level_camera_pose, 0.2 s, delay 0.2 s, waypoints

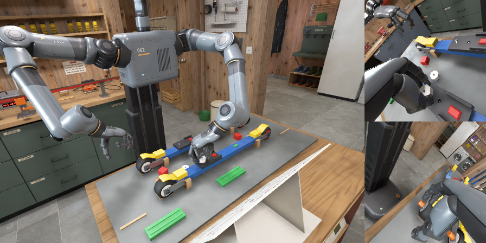R -285 439 642, 1 100 0, 67 -1 74, 66, tips 17 5 124, 27 88 125, 6 88 125, -13 41 66. L 48 486 634, 1 100 0, 100 -1 8, 21, tips 16 -27 123, 25 -64 124, 6 -66 124, -13 -42 57. Base. Camera 576, -3 45 89, 100 6 0
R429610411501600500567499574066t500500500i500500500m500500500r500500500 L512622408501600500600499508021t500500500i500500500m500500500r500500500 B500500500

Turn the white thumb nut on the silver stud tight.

R429610410502600500567499574066t500501500 L512621408501600500593499463006t505464485i499518493m500519491
